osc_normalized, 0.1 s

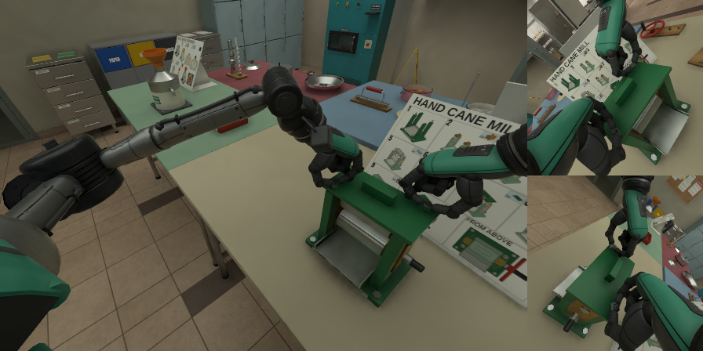R 496 -84 994, -1 -1 -100, 39 92 -1, 3, tips 19 34 107, 18 61 108, 6 44 65, -9 41 58, -21 41 52. L 496 77 994, 0 1 -100, -64 77 1, 3, tips 18 -34 106, 18 -61 108, 7 -43 65, -10 -41 57, -21 -40 52. Base. Head 26 33. Camera 134 39 1308, 68 36 -64, 43 -90 -5

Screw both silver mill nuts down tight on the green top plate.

[-0.002, -0.004, 0.000, -0.004, 0.000, -0.297, 1.00, 0.000, 0.000, 0.000, 0.000, 0.000, 0.000, 0.000, 0.000, 0.000, 0.000, 0.000, 0.000, 0.000, 0.000, 0.000, 0.003, -0.002, 0.000, -0.004, 0.000, -0.299, 1.00, 0.000, 0.000, 0.000, 0.000, 0.000, 0.000, 0.000, -0.006, -0.009, 0.000, 0.000, 0.000, -0.003, -0.006, -0.005, 0.000, 0.000, 0.000, 0.000, 0.000]
